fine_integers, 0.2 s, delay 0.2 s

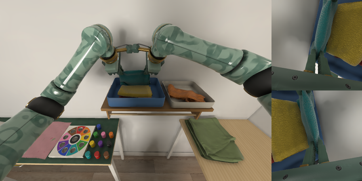R 575 -54 1301, 62 19 -76, 77 0 64, 8. L 579 78 1297, 61 -20 -77, -78 1 -62, 8. Base. Head 0 34. Camera 126 0 1487, 82 0 -57, 0 -100 0
57512,-5379,130120,18159,19422,8575,835,57892,7766,129666,-18219,19629,-8433,767,0,0,0,9,6011

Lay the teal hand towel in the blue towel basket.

55158,-5415,129082,18880,19963,7891,450,55609,7850,128700,-18884,20164,-7764,476,13,18,6,5,6016
